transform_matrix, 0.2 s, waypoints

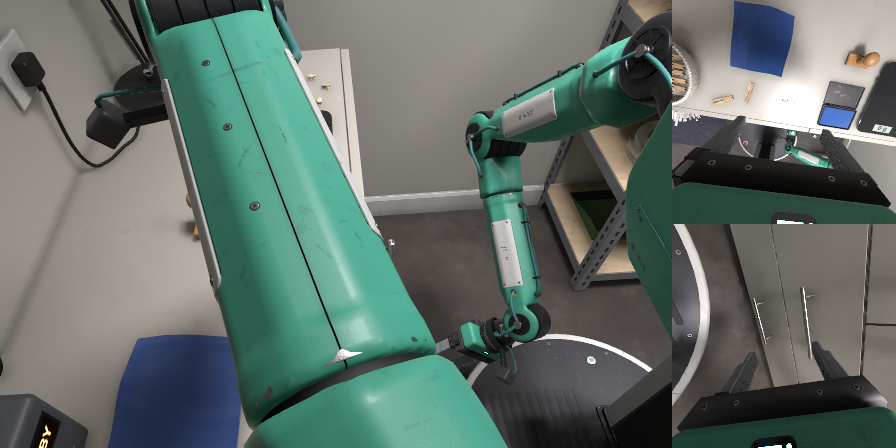R 304 -171 116, 70 1 -72, 72 0 70, 80. L 575 -60 758, 0 0 -100, 0 -100 0, 110. Camera 496 239 1117, 2 -63 -78, -100 4 -6
right matrix: -0.007 0.715 0.699 0.304 1.000 -0.004 0.014 -0.171 0.013 0.699 -0.715 0.116; gripper: 0.080
left matrix: 1.000 0.000 -0.002 0.575 0.000 -1.000 0.002 -0.060 -0.002 -0.002 -1.000 0.758; gripper: 0.110

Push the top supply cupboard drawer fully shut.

done
